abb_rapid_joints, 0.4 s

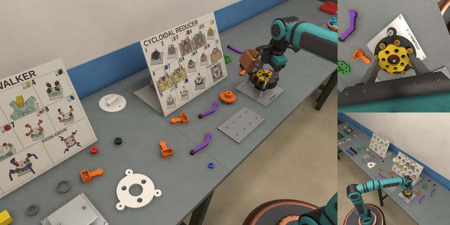R joints 6 -5 106 -3 73 -91, 620 -66 88, 9 -6 -99, -99 7 -9, 77. Base. Camera -38 772 741, 63 -36 -69, -43 -90 7
MoveAbsJ [5.6,-5.0,106.4,-3.2,73.2,-90.5], vmax, fine, tool0;
g_MoveTo 77.1;
Set_base [0.0,0.0,0.0];

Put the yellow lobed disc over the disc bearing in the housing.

MoveAbsJ [5.3,-5.0,106.8,-3.2,72.7,-92.6], vmax, fine, tool0;
g_MoveTo 67.1;
Set_base [-0.1,0.1,0.0];
